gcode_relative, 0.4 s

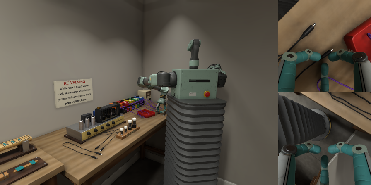R 406 -116 121, -26 23 -94, 71 -62 -34, 19, tips 0 -18 132, 15 9 133, -15 9 133. L 428 138 16, -20 28 -94, -56 76 34, 20, tips 0 18 132, 16 -9 133, -16 -9 133. Base. Camera -1002 527 482, 98 -12 -17, -12 -99 1

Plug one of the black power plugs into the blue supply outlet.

T1 G91 G1 X-0.3 Y-0.3 Z0.1 A0.0 B0.0 C0.0 S19.8
T2 G91 G1 X0.3 Y0.0 Z-9.4
